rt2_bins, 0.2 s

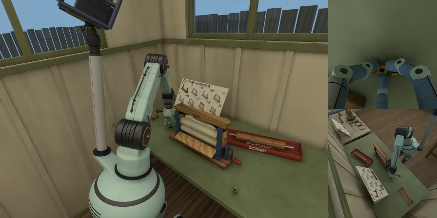R 424 278 18, 0 -1 -100, 100 4 0, 15, tips 0 -15 147, 13 7 146, -14 8 147. Base. Camera -347 -580 740, 57 68 -45, 74 -67 -8

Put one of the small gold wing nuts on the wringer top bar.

0 128 128 129 128 128 128 255 128 130 127 125 127 127 131 127 127 128 128 128
